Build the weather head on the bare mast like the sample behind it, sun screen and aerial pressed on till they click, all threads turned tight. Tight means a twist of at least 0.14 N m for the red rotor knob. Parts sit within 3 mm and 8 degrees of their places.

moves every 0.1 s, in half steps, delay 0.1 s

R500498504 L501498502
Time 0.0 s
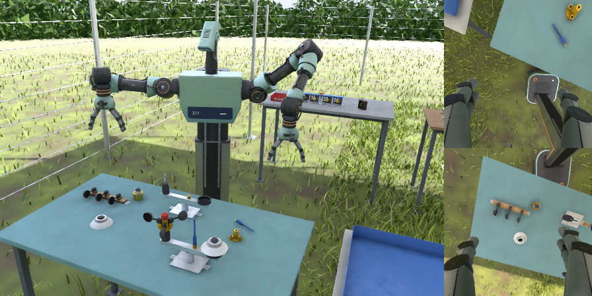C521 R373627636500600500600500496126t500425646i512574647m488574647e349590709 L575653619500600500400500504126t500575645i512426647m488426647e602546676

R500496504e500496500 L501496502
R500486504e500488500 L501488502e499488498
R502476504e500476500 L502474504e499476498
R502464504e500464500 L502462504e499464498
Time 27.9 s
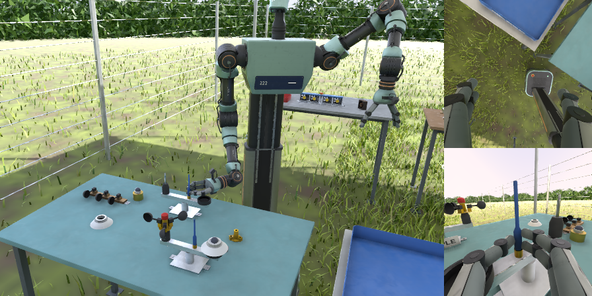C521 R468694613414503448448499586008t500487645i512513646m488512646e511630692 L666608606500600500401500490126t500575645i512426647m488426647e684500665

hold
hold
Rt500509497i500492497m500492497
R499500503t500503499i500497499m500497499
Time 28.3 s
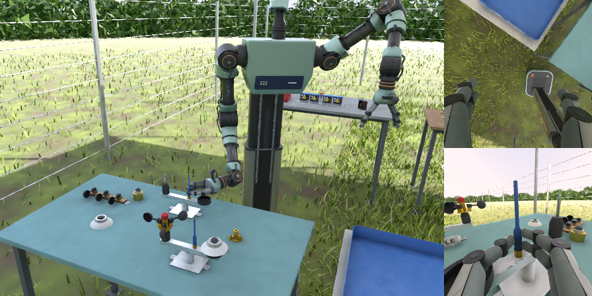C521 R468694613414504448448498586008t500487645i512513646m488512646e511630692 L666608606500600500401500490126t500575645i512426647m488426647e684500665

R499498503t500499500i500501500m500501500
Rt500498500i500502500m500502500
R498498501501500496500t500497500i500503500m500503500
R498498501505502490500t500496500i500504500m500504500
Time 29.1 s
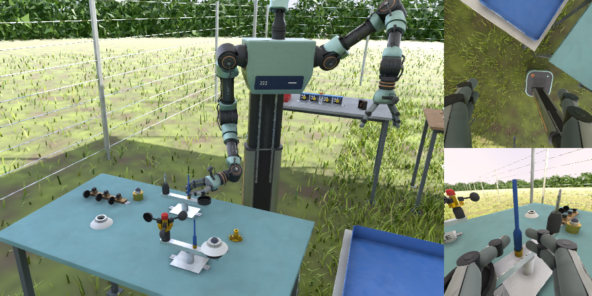C521 R468693612413526458457499590026t500478646i512521646m488521647e511629698 L666608606500600500401500490126t500575645i512426647m488426647e684500665

R495486491515546455500
R493490492513552454500
R495492491508558451500
R494496494502562453500
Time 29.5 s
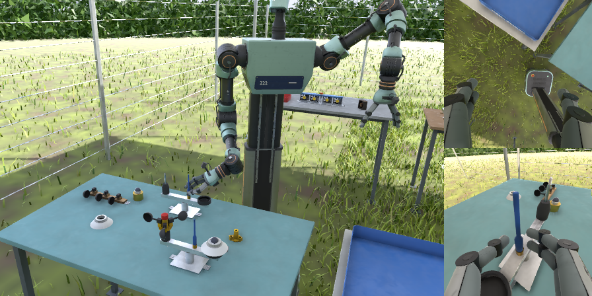C521 R467691610420560497497500600028t500477646i512522646m488522647e507631689 L666608605500600500401500490126t500575645i512426647m488426647e684500665

R493496498497564453500
R492498501494562456500
R494496500489560457500
R494496500485558461500
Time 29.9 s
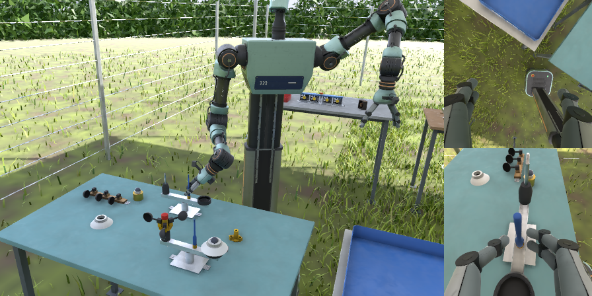C521 R467692610447582522539500592028t500477646i512522646m488522647e493630676 L666608606500600500401500490126t500575645i512426647m488426647e684500666

R494496502482554464500
R493498504478552465500
R494498506472548465500
R494498506468546464500
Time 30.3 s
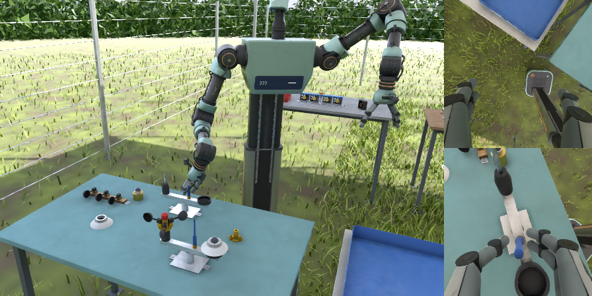C521 R466691611477595521569501572028t500477646i512522646m488522647e473624676 L666608605500600500401500490126t500575645i512426647m488426647e684500666

R494498506466536465500
R495500506464528467500t500504500i500497500m500495500
R499500504471516476500t500505500i500496500
R501498504482508485500t500505500m500495500
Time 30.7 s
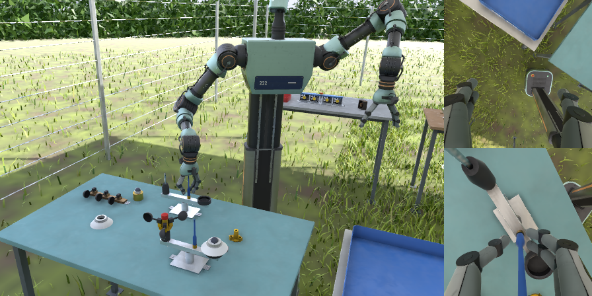C521 R466691611498600502581500559021t500481646i512519646m488518647e455611684 L665608606500600500401500490126t500575645i512426647m488426647e684500666

R501500502491502492500t500505500i500496500m500495500
R501504502t500505500i500496500m500495500
R501506502t500505500i500496500m500495500
R501506502t500505500i500496500m500494500
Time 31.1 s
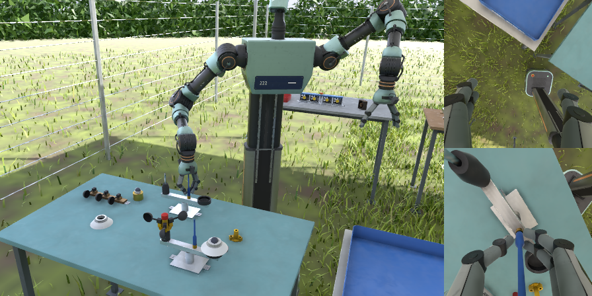C521 R466692611500600500581500559010t500487646i512515646m488513647e452609685 L666608605500600500401500490126t500575645i512426647m488426647e684500665

Rt500505500i500496500m500494500
Rt500505500i500496501m500494500
Rt500500499i500496501m500499500
Rt500499499i500495500
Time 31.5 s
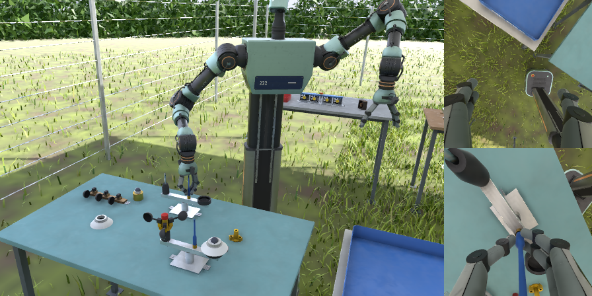C521 R466693611500600500581500559005t500489646i512512647m488510648e453609685 L666608606500600500401500490126t500575645i512426647m488426647e684500665

Rt500508497i500496498m500493497
Rt500518492i500491495m500486494
R501500502t500522490i500488494m500484493
R501504502t500519490i500486493
